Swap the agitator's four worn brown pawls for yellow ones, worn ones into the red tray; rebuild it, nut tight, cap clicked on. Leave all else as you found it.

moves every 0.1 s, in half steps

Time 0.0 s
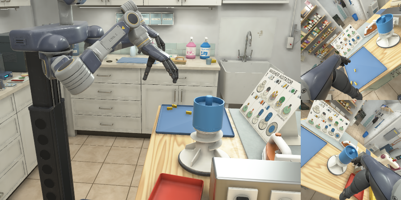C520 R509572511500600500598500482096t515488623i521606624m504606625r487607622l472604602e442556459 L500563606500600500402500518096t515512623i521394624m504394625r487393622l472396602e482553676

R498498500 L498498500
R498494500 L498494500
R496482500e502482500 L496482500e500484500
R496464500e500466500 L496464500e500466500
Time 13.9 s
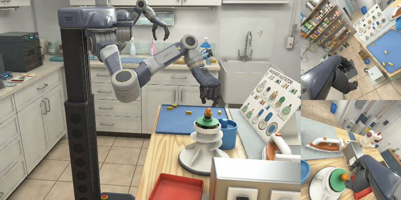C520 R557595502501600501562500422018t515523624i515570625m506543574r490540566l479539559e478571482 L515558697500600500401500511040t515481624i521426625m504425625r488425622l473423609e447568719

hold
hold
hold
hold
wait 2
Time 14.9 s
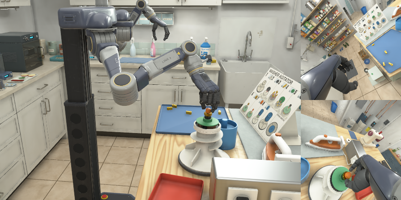C520 R556600502500600500562500422014t515526624i515567625m506543574r490540566l479539559e477574482 L515558697500600500401500511040t515481624i521426625m504425625r488425622l473423609e447568719

Rt500503500i500495500
Rt500503500i500495500
R498500500t500503500i500495500
Rt500503500i500495500
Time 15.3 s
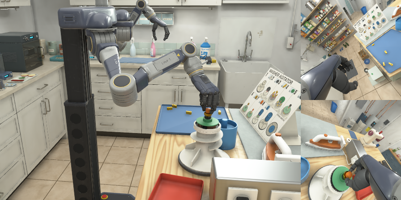C520 R556601502500600500562500422008t515530624i515562626m506543574r490540566l479539559e476575483 L515558697500600500401500511040t515481624i521426625m504425625r488425622l473423609e447568719

Rt500503501i500500499
Rt500504500i500501499
Rt501508498i502489497
Rt502526489i505470488m500500497r500500498l500500498
Rt505540478i509456475r500500497
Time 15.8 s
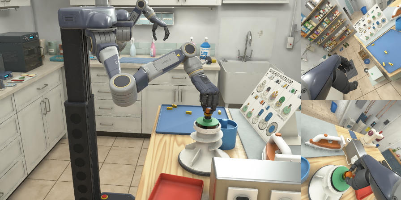C520 R556601502500600500562500422005t516532624i516561625m506544573r490540565l479539558e476575483 L515558697500600500401500511040t515481624i521426625m504425625r488425622l473423609e447568719

Rt506544474i510454469m500500497l501500497
Rt506544474m500500497r500500497
R498496500i510454469m500500497r500500497l501501498
R498490498i511453468m500500497l500500498
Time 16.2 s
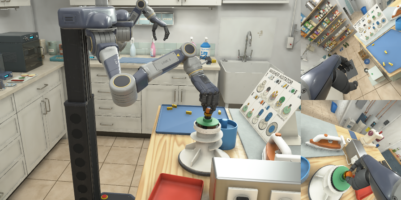C520 R556601502500600500562500422003t515534623i516562626m506544569r491540561l479540556e476575483 L515558697500600500401500511040t515481624i521426625m504425625r488425622l473423609e447568719

R498486498i511452468m500500497r500500497l500500498
R500482498m500500497l500500498
R498484498
R498490498t506540476i511451467m500500497r499501498l500501498
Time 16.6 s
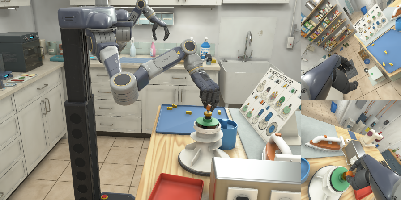C520 R556598502500600500562500422002t515537622i515564626m507544566r491540559l479540553e477574482 L515558697500600500401500510040t515481624i521426625m504425625r488425622l473423609e447568719

R498492500
R498492500t506538477i512449466m500501497l500501498e504488496
R498488500r500501498
R496484500
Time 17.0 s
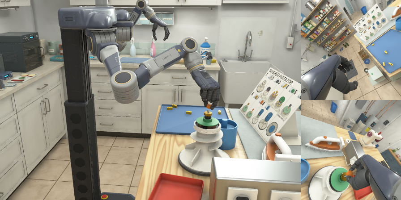C520 R556596502500600500562500422002t515537622i515564626m507545563r490541557l478541551e478572482 L515558697500600500401500511040t515481624i521426625m504425625r488425622l473423609e447569719

R496488500
Rt507538478r500502499l500501499
hold
hold
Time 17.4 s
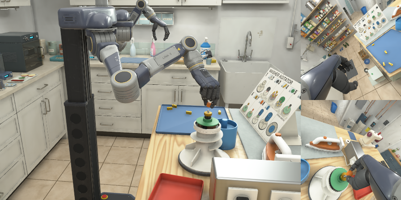C520 R556595502500600500562500422003t516537622i515564626m507545563r490543555l478542550e478571482 L515558697500600500401500511040t515481624i521426625m504425625r488425622l473423609e447568719

R502496510t505532483i510455475
R505494524t503526488i508460480
R514504549t503523490i507464483
R521522575t502521492i506467486
